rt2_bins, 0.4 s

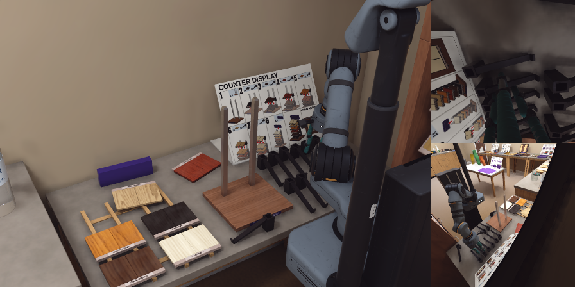R 572 -284 31, 24 1 -97, -83 -51 -21, 39. Base. Camera -569 798 1037, 73 -43 -53, -51 -86 0

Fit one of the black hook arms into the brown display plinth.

0 128 128 128 128 128 128 227 128 128 128
